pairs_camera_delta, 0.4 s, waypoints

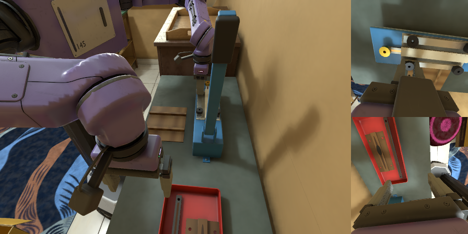R -67 130 349, 4 74 67, -99 -5 11, 94. L 102 -113 747, 4 74 68, -19 67 -72, 23. Base. Camera 524, -4 -74 -67

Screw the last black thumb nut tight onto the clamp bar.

R: position x=+0 y=+0 z=+0 | L: position x=+0 y=+0 z=+0 rotation rx=+2.3 ry=+41.7 rz=+38.1 grip=-23 | base forward=+0 left=+0 turn_left=+0.0
